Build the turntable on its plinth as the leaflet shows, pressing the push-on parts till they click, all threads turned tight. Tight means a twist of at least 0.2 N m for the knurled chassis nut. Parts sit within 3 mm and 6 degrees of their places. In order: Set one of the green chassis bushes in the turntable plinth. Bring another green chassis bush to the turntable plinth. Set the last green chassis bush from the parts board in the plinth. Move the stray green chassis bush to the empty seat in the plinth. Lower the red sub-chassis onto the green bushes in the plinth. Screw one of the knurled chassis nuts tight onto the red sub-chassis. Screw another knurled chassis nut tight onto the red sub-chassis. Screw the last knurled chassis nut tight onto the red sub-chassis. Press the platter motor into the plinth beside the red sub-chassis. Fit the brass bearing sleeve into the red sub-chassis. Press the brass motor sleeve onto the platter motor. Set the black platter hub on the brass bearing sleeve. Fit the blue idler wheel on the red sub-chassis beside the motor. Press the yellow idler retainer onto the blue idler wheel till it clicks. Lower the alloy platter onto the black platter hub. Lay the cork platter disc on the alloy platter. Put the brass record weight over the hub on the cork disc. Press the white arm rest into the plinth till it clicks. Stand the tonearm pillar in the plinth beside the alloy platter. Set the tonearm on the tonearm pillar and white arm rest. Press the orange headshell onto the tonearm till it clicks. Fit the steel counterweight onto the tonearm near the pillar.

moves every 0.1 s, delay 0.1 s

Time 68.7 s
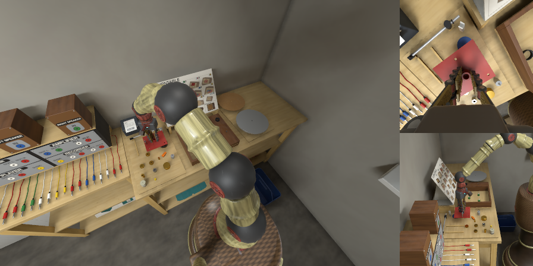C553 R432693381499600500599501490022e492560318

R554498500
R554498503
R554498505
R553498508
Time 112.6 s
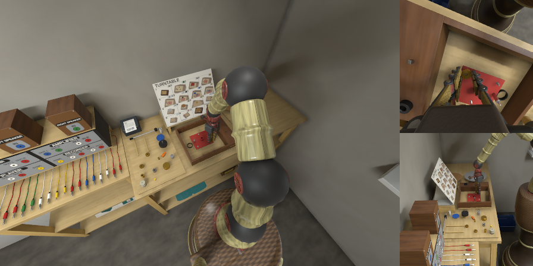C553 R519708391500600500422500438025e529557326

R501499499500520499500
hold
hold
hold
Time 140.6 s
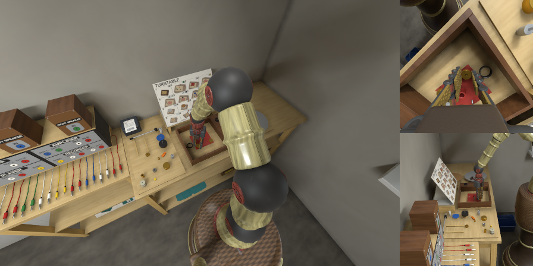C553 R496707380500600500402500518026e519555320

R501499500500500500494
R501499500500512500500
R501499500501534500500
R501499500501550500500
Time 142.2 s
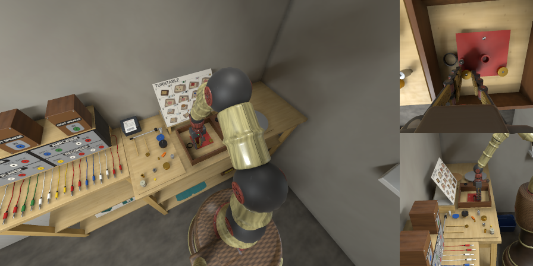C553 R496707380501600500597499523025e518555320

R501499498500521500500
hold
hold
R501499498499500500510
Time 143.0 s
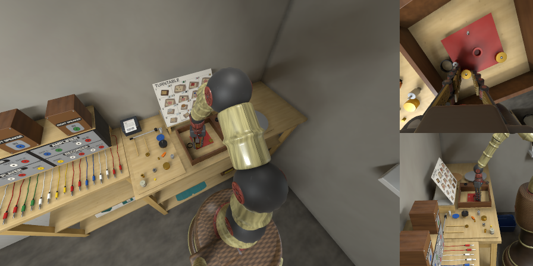C553 R497707380501600500600499505033e518555320

R500499500500477500500
R501499500500456500500
R501498500500447500500
R501498500500445500500
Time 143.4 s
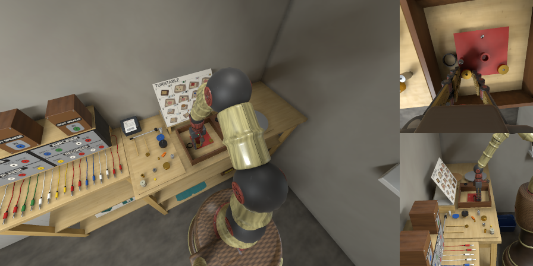C553 R496707380501600500583499556031e518555320

R501498499500445500500
R501499499500445501500
R501498499499445501500
R501498499499445500500
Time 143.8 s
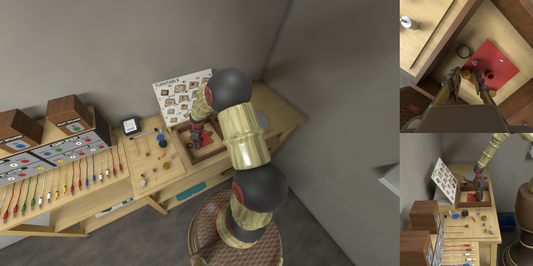C553 R496707380500600500515500599031e518555320

R501498500500445500500
R501499500500445500500
R501499499500445501500
R501498499500445501500
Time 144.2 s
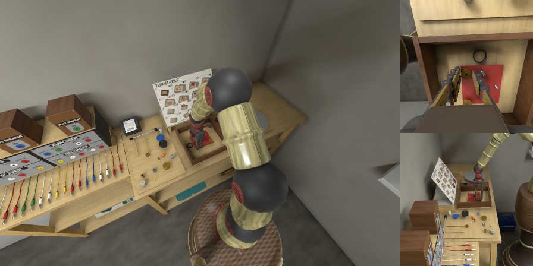C553 R496707380500600500437500578031e518555320

R501498499500445500500
R501498499500449500500
R501499499500468501500
hold
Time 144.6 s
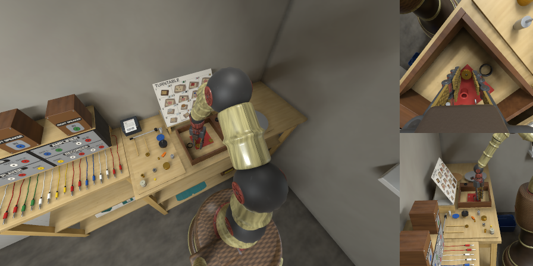C553 R496707380500600500402500520031e519555320

R501499499500498500500
hold
hold
R501498500500501500490
hold
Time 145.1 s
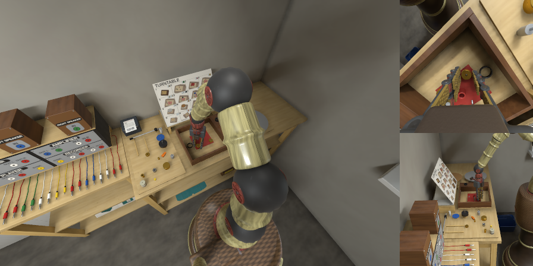C553 R496707380500600500402500518031e518555320

hold
hold
hold
hold
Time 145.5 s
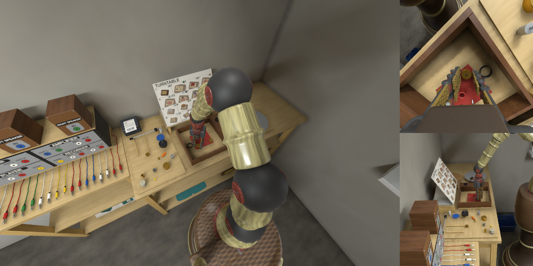C553 R496707380500600500402500519028e518555320

hold
hold
R501499499500500500494
hold
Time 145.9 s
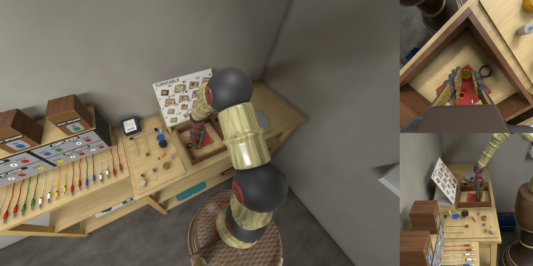C553 R496707380500600500402500519025e519555320

R501499499500504500500
R501499499500523500500
R501499499500543500500
R501499499500553500500
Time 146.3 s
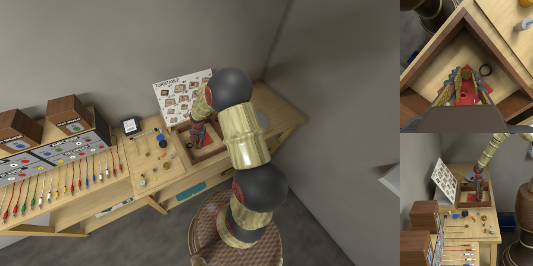C553 R496707380500600500409500541025e518555320

R501499499500555500500
R501499498500555499500
R501499498500555499500
R501499498500555500500
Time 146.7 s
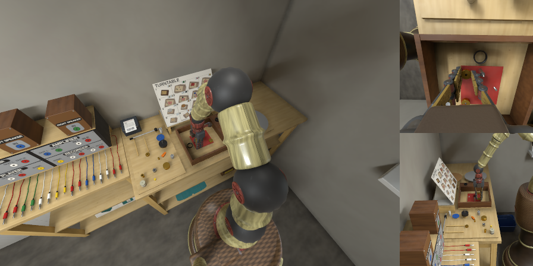C553 R496707380501600500468500595025e518555320

R501499499500555500500
R501499499500555500500
R500499499500555500500
R500499499500555500500
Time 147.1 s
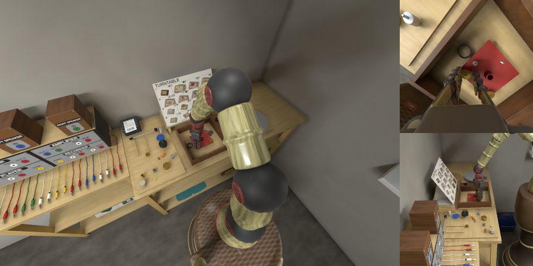C553 R496707380500600500549500587025e518555320

R500499499501555499500
R500499499501555499500
R500499499500551500500
R500499499500532500500
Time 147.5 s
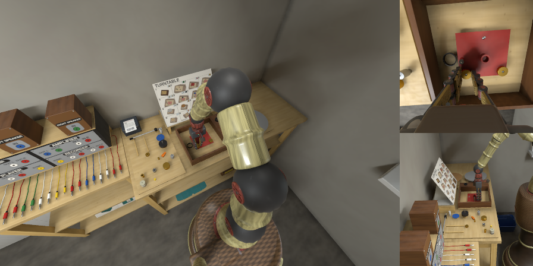C553 R496707380501600500597499524025e518555320

hold
R500499499500502500500
hold
hold
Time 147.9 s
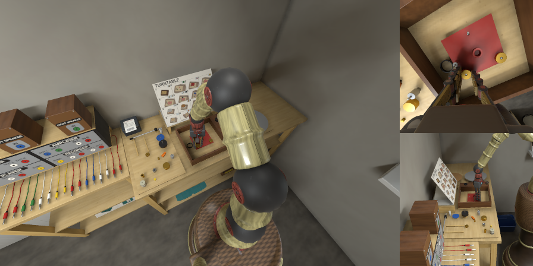C553 R496707380501600500600499504025e518555320

R500499499500499500510
R500499499500499500506
hold
hold
hold
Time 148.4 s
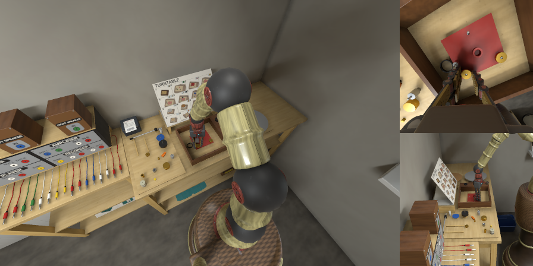C553 R496708380501600499600499505035e518555321

hold
R501498500500496501500
R501498500500477501500
R502498499500456500500
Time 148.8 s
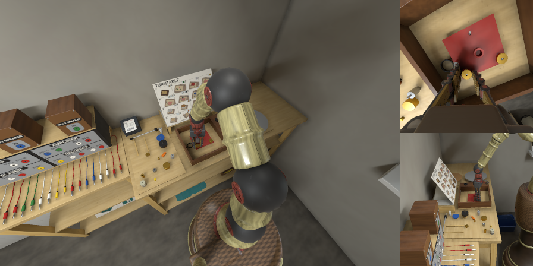C553 R496708380501600499598500520031e518555321

R501498499500447500500
R501498499500445501500
R501499500500445501500
R501499500500445500500
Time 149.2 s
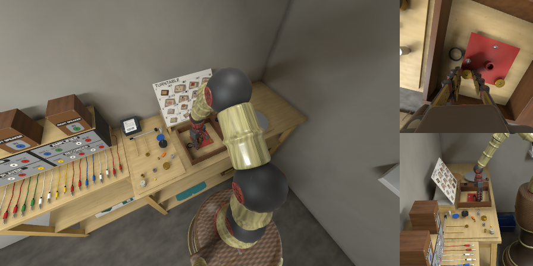C553 R496707380500600500553500585031e518555320

R501499499500445500500
R501498499500445500500
R501498499500445500500
R501498499500445501500
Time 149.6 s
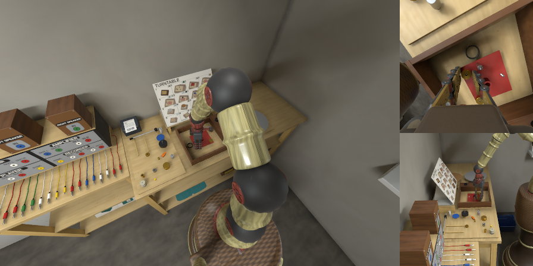C553 R496707380501600500473500596031e518555320

R501499499500445501500
R501499499500445500500
R501498499500445500500
R501498499500449500500
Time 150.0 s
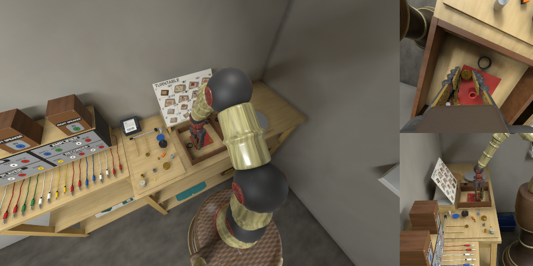C553 R496707380500600501411500545031e518555320

R501498499500468500500
hold
hold
hold
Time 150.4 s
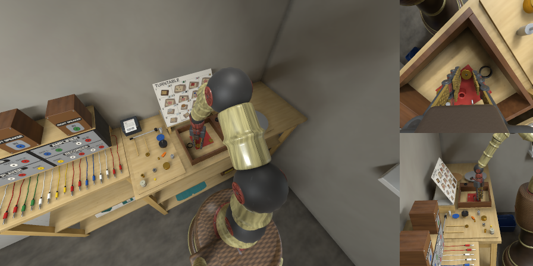C553 R496707380500600501402500519031e518555320

R501499500500500500490
hold
hold
hold
hold
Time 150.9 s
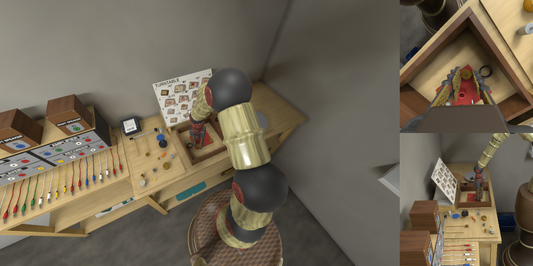C553 R496707380500600501402500518030e518555320

hold
hold
hold
R501498499500500500494
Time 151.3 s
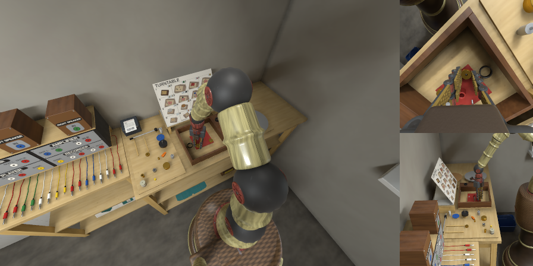C553 R496707380500600501402500518025e518555320

hold
R501498499500512500500
R501498499500534500500
R501498499500550500500
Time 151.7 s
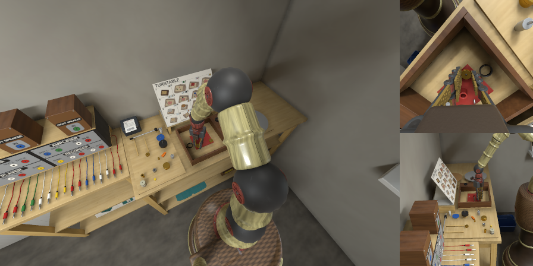C553 R496707380500600500409500541025e518555320

R501498499500555500500
R501498499500555500500
R501498499500555500500
R501498499500555500500
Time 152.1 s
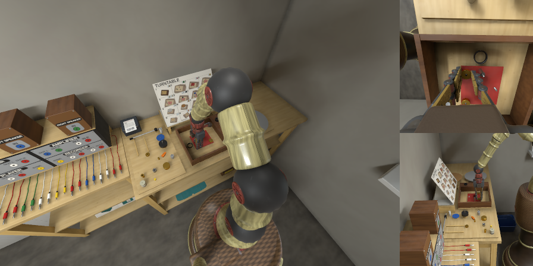C553 R496707380500600500468500595025e518555320

R501499499500555499500
R501499499500555499500
R501499499501555500500
R501499499501555500500
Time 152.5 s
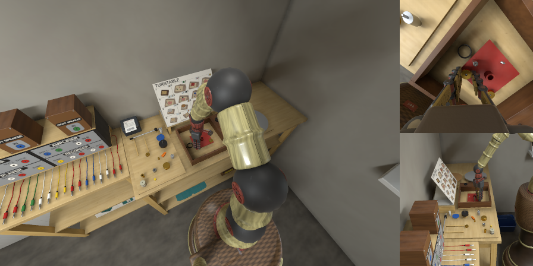C553 R497708380501600500549500587025e518555320

R501499499500555500500
R501499499500555500500
R501499499500555499500
R500499499500543499500
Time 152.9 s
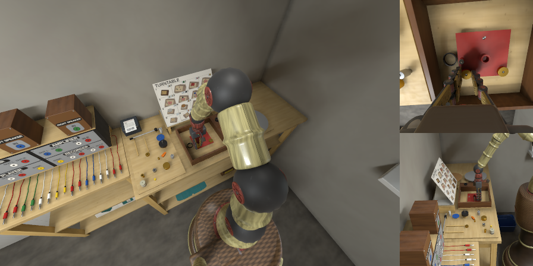C553 R496708380501600500597500523025e518555321

R500499499500521500500
hold
hold
R501499499500500500510
R501499499500500500506
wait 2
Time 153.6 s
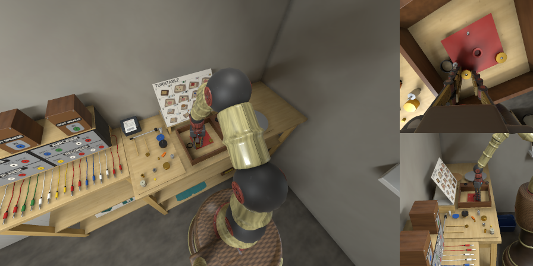C553 R496708380501600499600499505025e518555321

hold
hold
R500498500501496500500
R500498500501477500500
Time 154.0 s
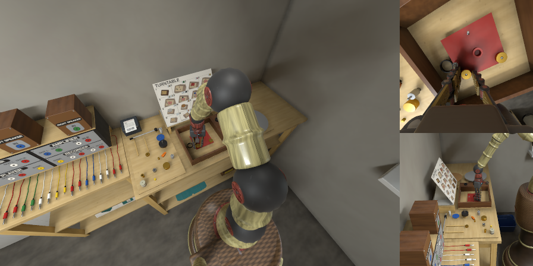C553 R496708380501600499600499505031e518555320

R501498499500456500500
R501498499499446501500
R501498500499445501500
R501499500500445500500
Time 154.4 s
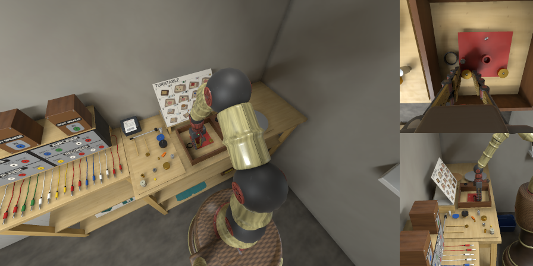C553 R496708380501600500576500564031e518555321

R501499499500445500500
R501498499500445501500
R501498499500445501500
R501498499500445500500
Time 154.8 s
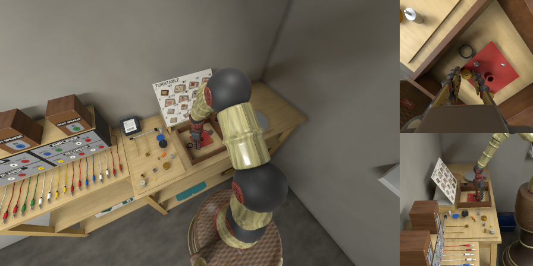C553 R496708380500600500504500600031e518555320

R501499499500445500500
R501498500500445501500
R501498499500445501500
R501498499500445500500
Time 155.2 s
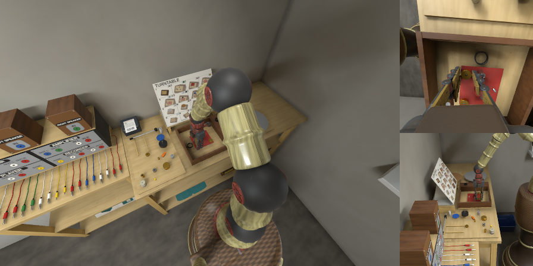C553 R496707380500600500429500570031e519555320

R501499499500449500500
R501499499500468500500
hold
hold
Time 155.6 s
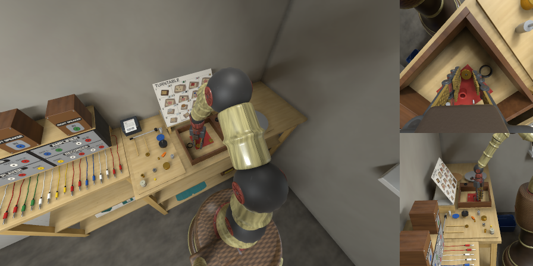C553 R496708380500600500402500518031e518555320

hold
R501498500500500500490
hold
hold
R501499499
